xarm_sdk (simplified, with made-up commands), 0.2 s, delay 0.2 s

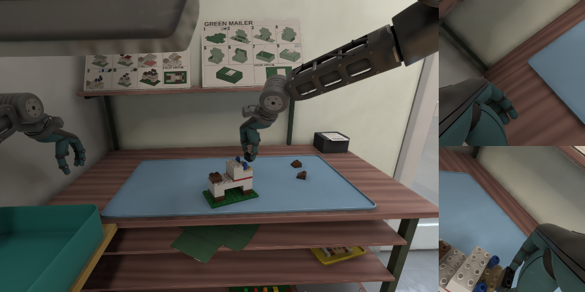R 384 -297 138, 0 -1 -100, 95 30 0, 15, tips 15 26 124, 15 67 125, 7 45 63, -10 43 56. L 386 246 127, 0 0 -100, -100 5 0, 43, tips 15 -18 124, 24 -76 125, 7 -76 125, -10 -40 66. Base. Camera -257 -168 399, 94 -5 -34, -7 -100 -3
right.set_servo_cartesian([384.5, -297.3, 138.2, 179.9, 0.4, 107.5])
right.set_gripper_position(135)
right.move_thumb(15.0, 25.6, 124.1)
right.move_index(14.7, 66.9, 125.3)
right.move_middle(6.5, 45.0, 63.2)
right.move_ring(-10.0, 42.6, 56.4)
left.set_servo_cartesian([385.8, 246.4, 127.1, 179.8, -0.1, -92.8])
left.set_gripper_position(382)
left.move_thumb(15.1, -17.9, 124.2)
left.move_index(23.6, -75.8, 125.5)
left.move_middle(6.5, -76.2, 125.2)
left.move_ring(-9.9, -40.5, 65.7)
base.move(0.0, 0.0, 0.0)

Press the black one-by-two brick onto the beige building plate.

right.set_servo_cartesian([381.3, -288.5, 130.3, 180.2, 0.0, 107.5])
right.set_gripper_position(5)
right.move_thumb(15.9, 39.9, 120.4)
right.move_index(16.7, 52.5, 121.1)
right.move_middle(6.5, 45.0, 63.1)
right.move_ring(-10.0, 42.7, 56.3)
left.set_gripper_position(380)
left.move_thumb(15.0, -18.1, 124.2)
left.move_index(22.8, -75.9, 125.4)
left.move_ring(-9.9, -40.4, 65.8)
base.move(-0.1, 0.0, 0.0)
